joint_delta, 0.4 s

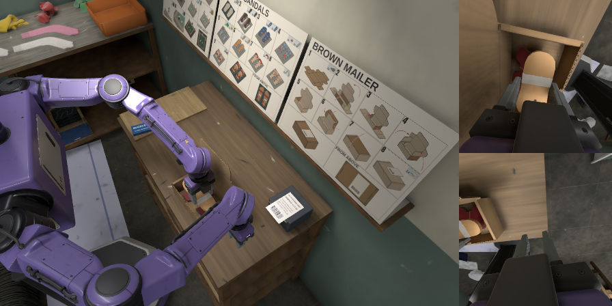R joints 111 57 55 91 -54 -86 41, 538 -343 993, 0 0 -100, 23 -97 0, 29. L joints 91 -12 61 56 -49 -79 10, 507 -106 906, -1 0 -100, -97 -23 1, 60. Torso joints 835. Base. Camera 375 -688 1884, 24 57 -78, 92 -40 -1

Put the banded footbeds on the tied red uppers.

L427464468414470541455490 B500500500
